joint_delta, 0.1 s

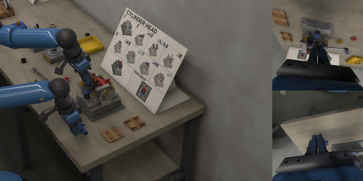R joints 13 -9 104 5 -83 -25, 414 -277 913, 20 4 -98, -19 98 0, 10. L joints -42 24 77 -15 -90 53, 521 -107 1006, 30 7 -95, -21 98 0, 10. Torso joints 845. Base. Camera 112 -1504 2076, 32 72 -61, 92 -40 1

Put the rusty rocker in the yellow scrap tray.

R459514539483449538490 L542474571502466469490 B500500500
